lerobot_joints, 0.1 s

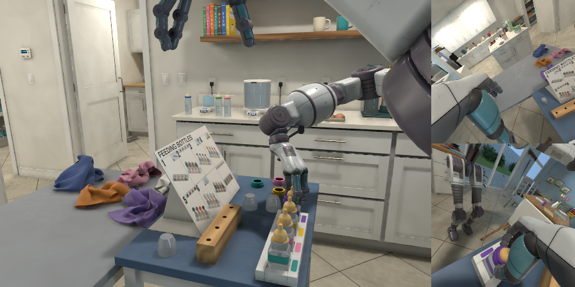R joints 108 58 -99 105 120 -70 -83, 584 -220 106, -1 -2 -100, -49 87 -1, 46, tips 21 23 153, 30 90 154, 5 90 154. L joints 121 46 -56 104 72 -104 49, 715 213 568, 0 0 -100, -100 0 0, 119, tips 22 14 152, 30 -130 154, 6 -130 154. Torso joints 465. Base. Camera 529 785 535, 29 -93 -25, -96 -29 -2
{"right_j1.pos": 108.5, "right_j2.pos": 58.2, "right_j3.pos": -99.0, "right_j4.pos": 104.8, "right_j5.pos": 120.2, "right_j6.pos": -69.6, "right_j7.pos": -82.6, "right_grip.pos": 39, "right_thumb_x.pos": 21.2, "right_thumb_y.pos": 23.3, "right_thumb_z.pos": 153.0, "right_index_x.pos": 29.8, "right_index_y.pos": 90.0, "right_index_z.pos": 154.3, "right_middle_x.pos": 5.1, "right_middle_y.pos": 90.3, "right_middle_z.pos": 154.0, "left_j1.pos": 120.7, "left_j2.pos": 46.3, "left_j3.pos": -56.1, "left_j4.pos": 103.9, "left_j5.pos": 71.7, "left_j6.pos": -104.4, "left_j7.pos": 49.0, "left_grip.pos": 100, "left_thumb_x.pos": 21.6, "left_thumb_y.pos": 13.5, "left_thumb_z.pos": 151.9, "left_index_x.pos": 29.9, "left_index_y.pos": -129.7, "left_index_z.pos": 153.6, "left_middle_x.pos": 5.8, "left_middle_y.pos": -130.2, "left_middle_z.pos": 154.5, "t1.pos": 464.8, "forward.pos": 0.0, "left.pos": 0.0, "turn_left.pos": 0.0}

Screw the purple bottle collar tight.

{"right_j1.pos": 109.0, "right_j2.pos": 64.3, "right_j3.pos": -100.9, "right_j4.pos": 111.2, "right_j5.pos": 114.5, "right_j6.pos": -53.3, "right_j7.pos": -60.3, "right_grip.pos": 26, "right_thumb_x.pos": 23.1, "right_thumb_y.pos": 45.3, "right_thumb_z.pos": 148.3, "right_index_x.pos": 29.2, "right_index_y.pos": 75.4, "right_index_z.pos": 151.3, "right_middle_x.pos": 5.5, "right_middle_y.pos": 82.9, "right_middle_z.pos": 152.1, "left_j1.pos": 120.6, "left_j2.pos": 46.3, "left_j3.pos": -56.2, "left_j4.pos": 103.8, "left_j5.pos": 71.6, "left_j6.pos": -104.4, "left_j7.pos": 49.0, "left_grip.pos": 100, "left_thumb_x.pos": 21.6, "left_thumb_y.pos": 13.5, "left_thumb_z.pos": 151.9, "left_index_x.pos": 29.9, "left_index_y.pos": -129.7, "left_index_z.pos": 153.6, "left_middle_x.pos": 5.8, "left_middle_y.pos": -130.2, "left_middle_z.pos": 154.5, "t1.pos": 465.1, "forward.pos": -0.1, "left.pos": 0.1, "turn_left.pos": 0.0}
